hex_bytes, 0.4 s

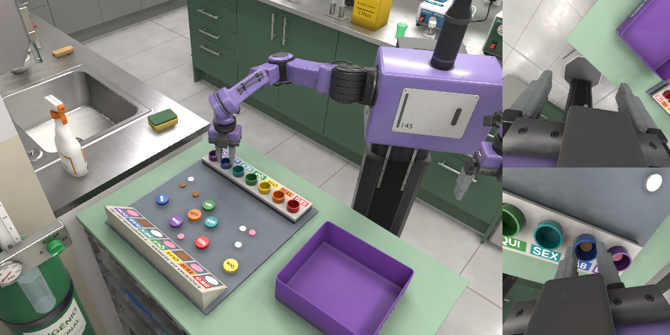R -70 892 1031, 0 100 1, -99 0 16, 30. L 501 639 627, 0 100 0, -98 0 17, 94. Base. Camera 1845, 1 67 74, 100 -1 0

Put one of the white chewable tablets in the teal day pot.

7FD7F6776800800800AEE800800800800800800000800800800
